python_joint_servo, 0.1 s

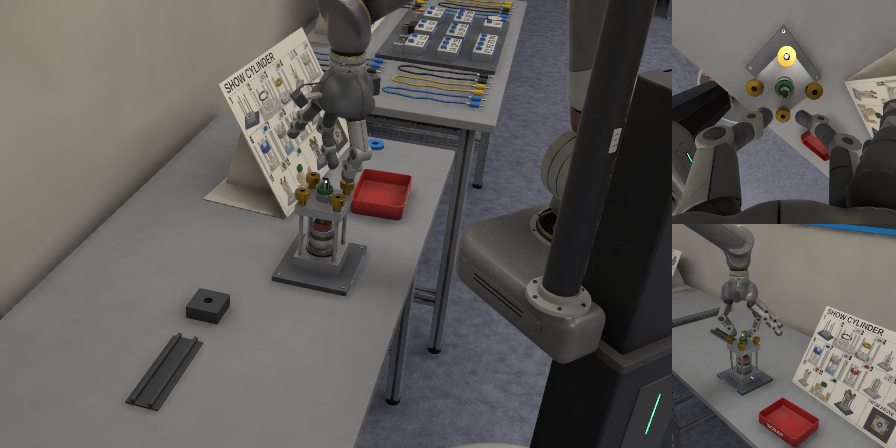R joints -79 5 -44 121 -14 65 16, 389 247 208, 0 0 -100, 100 -1 0, 30, tips 0 -28 176, 30 125 157, 0 26 178, -30 125 157. Torso joints 705. Base. Camera -653 909 824, 72 -46 -51, -51 -86 6
arm.servo_j([-1.380, 0.090, -0.766, 2.105, -0.238, 1.140, 0.276])
arm.gripper.move(0.030)
arm.move_thumb(0.000, -0.028, 0.176)
arm.move_index(0.030, 0.125, 0.157)
arm.move_middle(0.000, 0.026, 0.178)
arm.move_ring(-0.030, 0.125, 0.157)
torso.move(0.705)
base.move(0.000, 0.000, 0.000)

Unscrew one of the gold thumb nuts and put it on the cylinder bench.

arm.servo_j([-1.362, 0.132, -0.757, 2.131, -0.176, 1.071, 0.273])
arm.gripper.move(0.031)
